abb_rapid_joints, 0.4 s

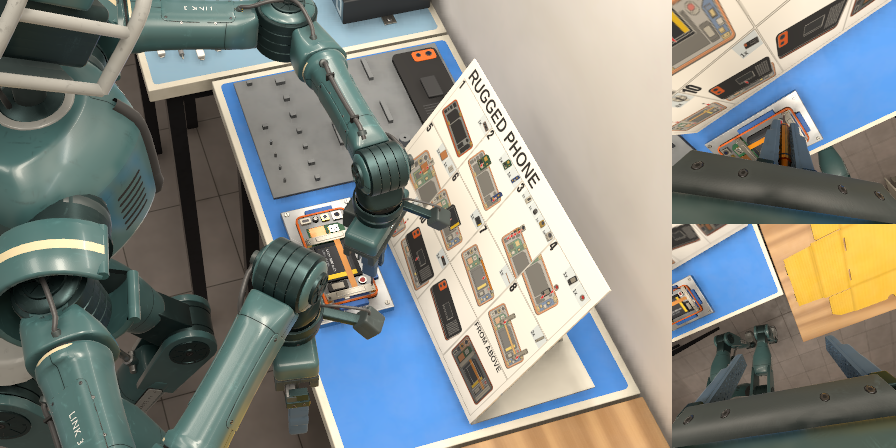R joints 104 80 -72 127 -68 113 -128, 300 -328 253, 0 0 -100, 0 -100 0, 110. L joints 84 4 -87 80 84 -91 41, 449 -59 80, 0 0 -100, -58 -81 0, 12. Torso joints 338. Base. Camera 233 -949 1360, 11 60 -79, 99 -14 2
T_ROB_R: MoveAbsJ [103.8,80.4,-72.0,127.3,-67.7,113.1,-128.1], vmax, fine, tool0;
T_ROB_R: g_MoveTo 110.0;
T_ROB_L: MoveAbsJ [84.3,3.6,-87.3,80.2,83.9,-91.1,40.8], vmax, fine, tool0;
T_ROB_L: g_MoveTo 12.0;
Set_torso [338.4];
Set_base [0.0,0.0,0.0];

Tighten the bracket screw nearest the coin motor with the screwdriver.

T_ROB_R: MoveAbsJ [103.4,80.7,-72.3,127.6,-68.2,112.6,-128.3], vmax, fine, tool0;
T_ROB_L: MoveAbsJ [84.9,3.6,-89.0,80.0,84.9,-89.6,-15.2], vmax, fine, tool0;
T_ROB_L: g_MoveTo 0.0;
Set_torso [342.4];
